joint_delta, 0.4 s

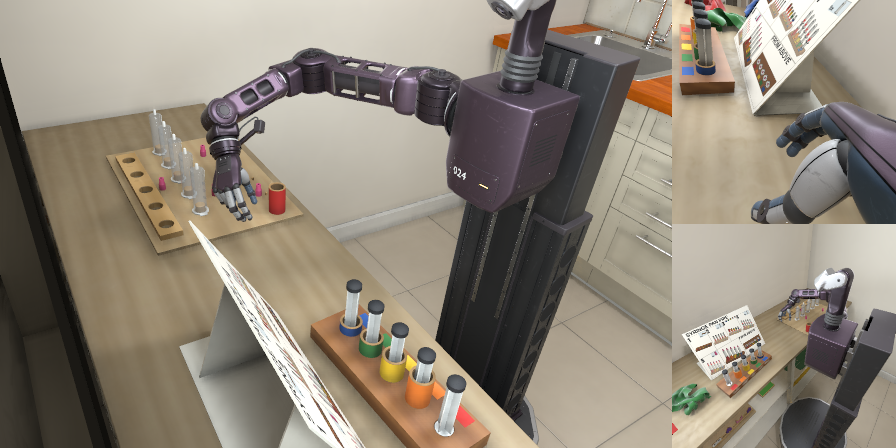R joints 87 72 -97 84 134 -63 -39, 455 -294 128, -30 31 -90, 71 71 1, 52, tips 12 7 105, 20 72 105, 5 71 105, -8 34 56, -18 33 50. Torso joints 632. Base. Camera 937 573 765, -53 -64 -56, -79 61 6

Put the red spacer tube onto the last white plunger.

R500499500500500500501501t500500500i500499500m500500500r500500500l500500500 B501500375
